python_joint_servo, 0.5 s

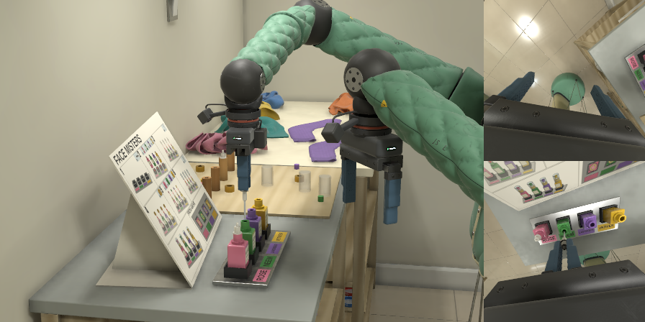R joints 117 6 -102 95 116 -80 85, 651 227 177, 0 0 -100, -3 -100 0, 10. L joints 110 97 -76 134 113 -116 76, 395 518 236, 0 0 -100, 57 -82 0, 110. Torso joints 492. Camera 370 1767 642, 18 -95 -26, -98 -18 -1
right.servo_j([2.040, 0.111, -1.773, 1.662, 2.022, -1.398, 1.490])
right.gripper.move(0.010)
left.servo_j([1.924, 1.700, -1.321, 2.346, 1.976, -2.018, 1.334])
left.gripper.move(0.110)
torso.move(0.492)

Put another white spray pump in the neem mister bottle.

right.servo_j([1.995, 0.102, -1.820, 1.690, 1.970, -1.336, 1.513])
right.gripper.move(0.000)
